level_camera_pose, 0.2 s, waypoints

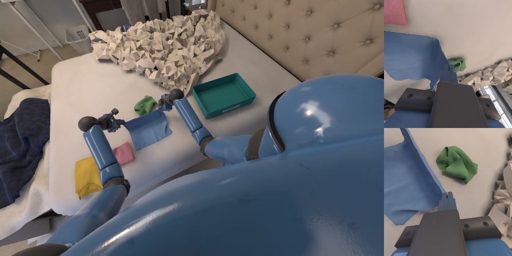R -210 689 531, -58 77 26, -9 -38 92, 1. L -437 688 412, 13 83 55, -57 -39 72, 1. Base. Camera 809, 0 88 47, 100 0 0
R447672383442577526491462592001 L391672353513583555443461572001 B500500500

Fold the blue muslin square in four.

R449672378442577526491462592002 L393672349512582556443460572000
